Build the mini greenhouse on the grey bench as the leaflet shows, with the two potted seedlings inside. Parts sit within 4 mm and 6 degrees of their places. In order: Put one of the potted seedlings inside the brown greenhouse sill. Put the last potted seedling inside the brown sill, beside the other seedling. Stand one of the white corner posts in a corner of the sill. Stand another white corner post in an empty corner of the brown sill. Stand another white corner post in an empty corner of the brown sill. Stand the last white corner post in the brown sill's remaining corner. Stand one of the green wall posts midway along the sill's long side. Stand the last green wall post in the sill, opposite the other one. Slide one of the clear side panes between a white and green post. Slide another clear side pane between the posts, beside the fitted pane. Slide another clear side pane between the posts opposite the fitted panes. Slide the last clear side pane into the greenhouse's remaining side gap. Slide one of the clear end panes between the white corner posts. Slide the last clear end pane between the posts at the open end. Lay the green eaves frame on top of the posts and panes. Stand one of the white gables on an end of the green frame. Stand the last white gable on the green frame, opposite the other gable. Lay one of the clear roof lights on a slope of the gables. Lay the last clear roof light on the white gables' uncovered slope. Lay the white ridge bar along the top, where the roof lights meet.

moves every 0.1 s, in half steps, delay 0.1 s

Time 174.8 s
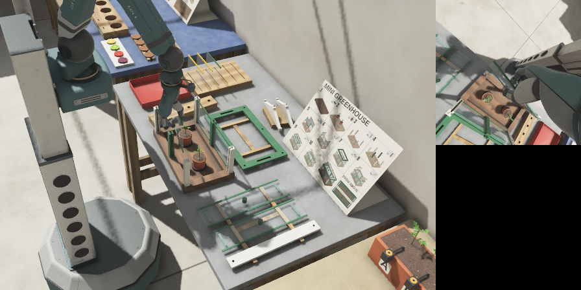C543 R478737539553580527427559466000t525560614i522566593m505567600e415612563

hold
hold
R500506500 B500500500
R498514501
R498524501
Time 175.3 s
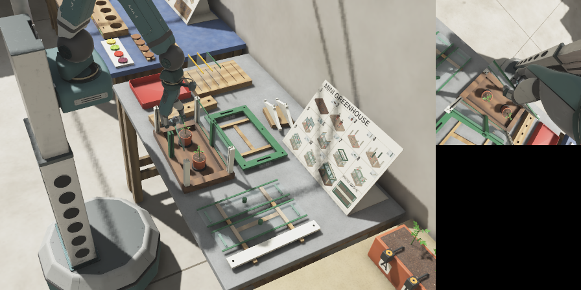C543 R478737540553580527428559465000t525560614i522566593m505567600e415612564

R497528499500498500500
R497528499
R498522501
R498512501
hold
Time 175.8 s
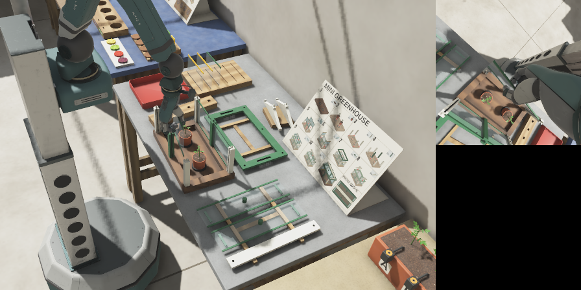C543 R478744540552580528428559464000t525560614i522566593m505567600e420614561

hold
hold
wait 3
R501500502500498500500
R501500504501494502500
R500500506501492502500
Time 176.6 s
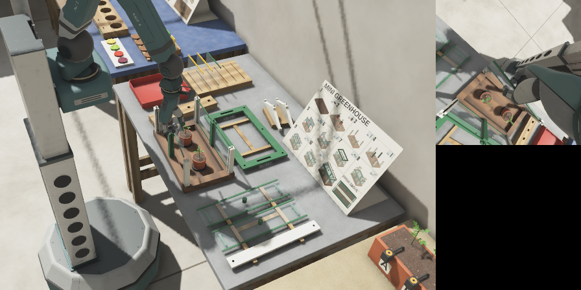C543 R478744541552581529428559463000t525560614i522566593m505567600e420615561

R500500508501488504500
R499500511501486504500
R501504510501488504500
R500506506501492504500
R501508502501494502500
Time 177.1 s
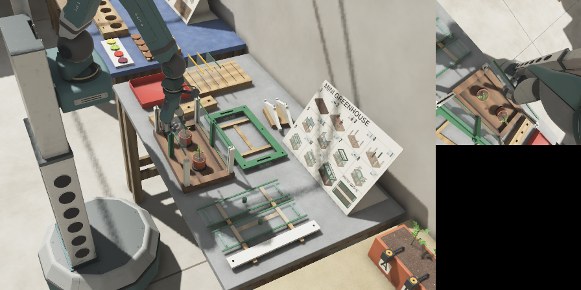C543 R478745543546581535431558457000t525560614i522566593m505567600e422615561

R500510500
R500512500500500500500
R500512500
R500510500
R498510501
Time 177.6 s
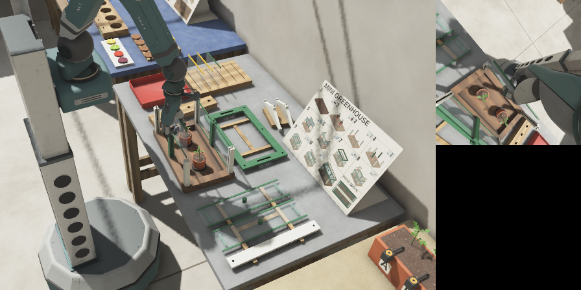C543 R478748543545582536431558456000t525560614i522566593m505567600e424616560

R498512501
R500512500
R502510499
R500508500
R498508501
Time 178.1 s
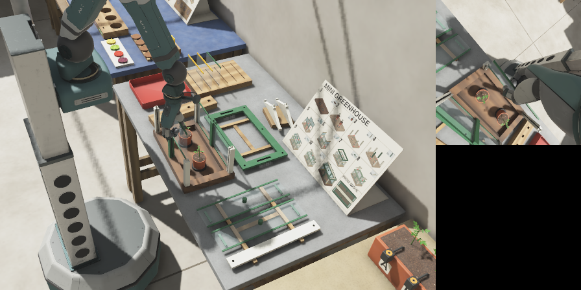C543 R478751543545582536431558456000t525560614i522566593m505567600e426618559

hold
hold
hold
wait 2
R502510499
R501522497
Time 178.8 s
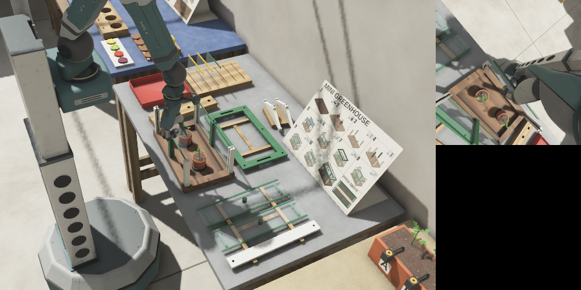C543 R477752544545582536431558456000t525560614i522566593m505567600e427618559

R499534498501500502500
R497544499
R499548498
R499550498
R500550500
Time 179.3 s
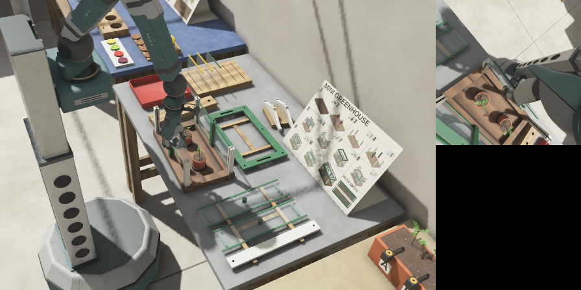C543 R477763543544582536431557456000t525560614i522566593m505567600e435623556

R498548501
R497546499t506509493
R499544498
R500536500
R500526500
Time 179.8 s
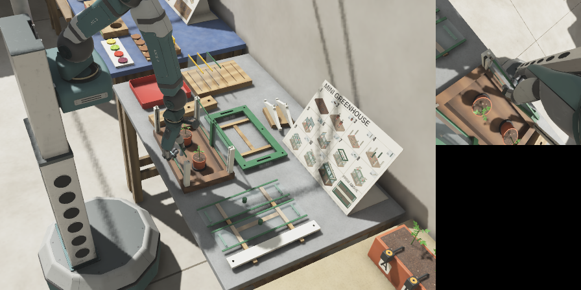C543 R477776543544582536431557456000t529560614i522566594m505567600e444632551

R500516500t503508494
R500510500
R500504500
hold
hold
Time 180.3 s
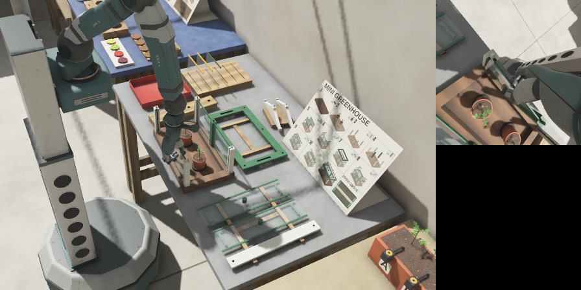C543 R477779543545582536431557456000t530560614i522565594m505566600e447635550

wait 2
Rt497485508i500499500
hold
Rt496485507
Rt497484506i500501500
Rt498486505
hold
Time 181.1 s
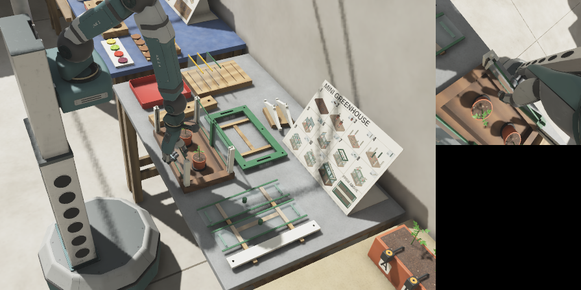C543 R477779543545582536431557456008t526543622i522565594m505566600e447635550

hold
Rt500498501
hold
Rt500499500
Rt499500500
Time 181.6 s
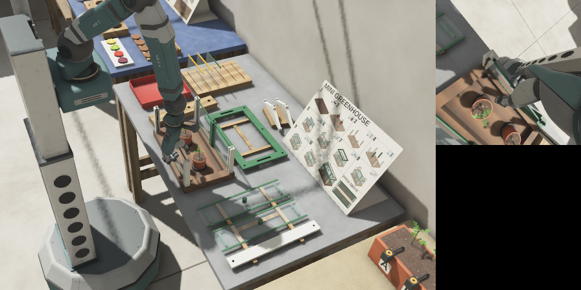C543 R477779543545582536431557456019t525532626i522566594m505566600e447635550

hold
Rt501500500
R499498498t501500500
R497494499
R497482499
R497468499t497503499
R497450499t494506499
R499432503500498500500t493507498
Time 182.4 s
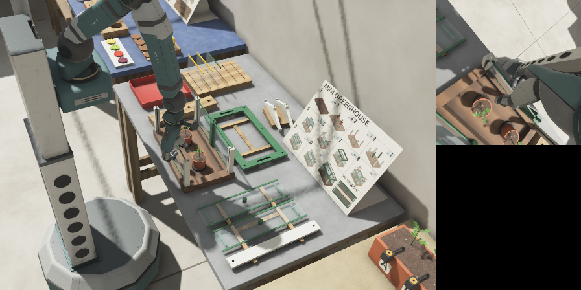C543 R477775542545582536431557456018t525533626i522566594m505566600e444632551

R503428516500490500500t494506499
R506434532500480500500t496504499
R511452557502466499500
R516472579502452499500
R516488593502442499500
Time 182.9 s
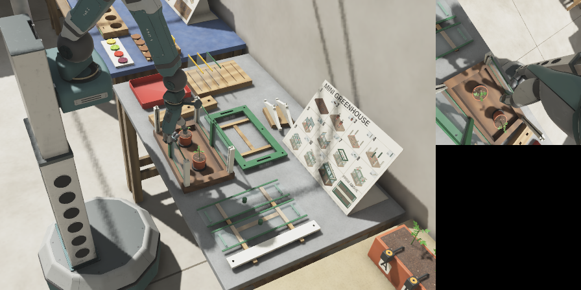C543 R478758550539581543438558447010t516541624i522566594m505566600e433621560

R515494598502438499500
R514496600502434499500
R513496603501434497500
R513498603501434497500
R513498605502432499500
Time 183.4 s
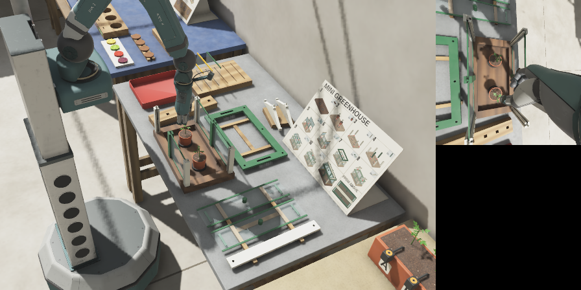C543 R481756577510580559477559423010t516541624i522566594m505566600e434620573

R512496605502432499500
R513496603501434497500
R513496603501436497500
R512498601502436499500
R512500601502438499500
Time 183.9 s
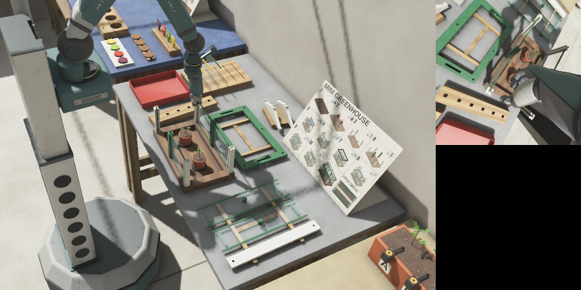C543 R483755606475579555527561425010t516541624i522566594m505566600e436623586

R514502600501440497500
R514506598503440497500
R515510598501440497500
R515512598502442499500
R517512597502444499500
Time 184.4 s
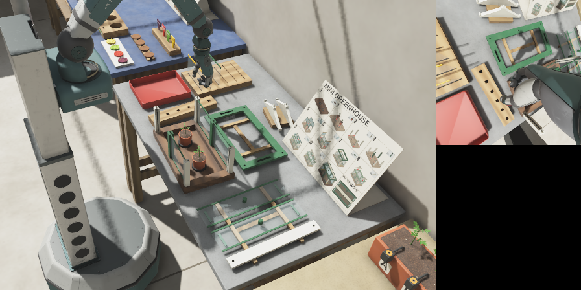C543 R485756632449579534563561453010t516541624i522566594m505566600e440629600

R517512595501446497500
R519512595503448497500
R519514595501450497500
R520514592502450499500
R520514592502450499500
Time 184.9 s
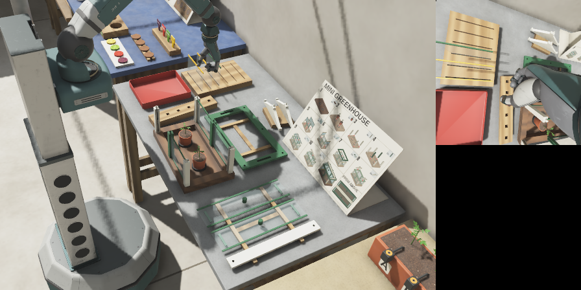C543 R489759657439579506578561490010t516541624i522566594m505566600e444641615

R522512592501452497500
R523512594503452497500
R521514590503454497500
R520520578502462499500
R516526560502472499500
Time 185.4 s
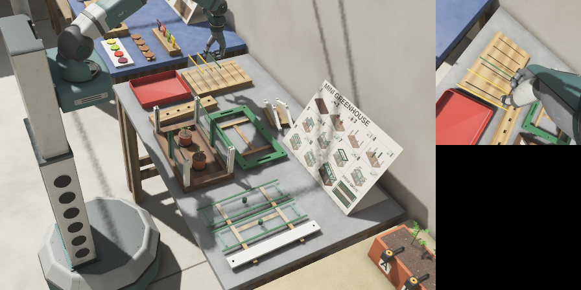C543 R495762681443580479575561527010t516541624i522566594m505566600e447660628

R509524537502482499500
R505520517502492499500
hold
hold
R502500499500500500500
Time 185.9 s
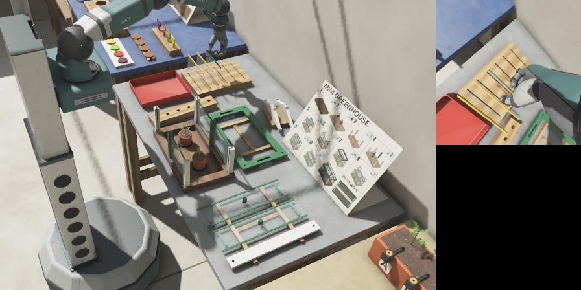C543 R498767690447580471570560539010t516541624i522566594m505566600e448674633

hold
hold
hold
hold
R502506499
R503516501
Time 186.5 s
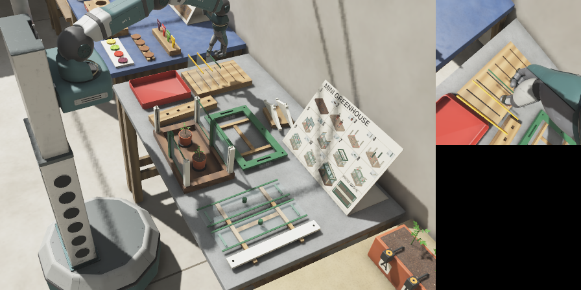C543 R498767690447580471570560539010t516541624i522566594m505566600e449674633

R503536501
R503552501
R502560499
R502556499
R499542498
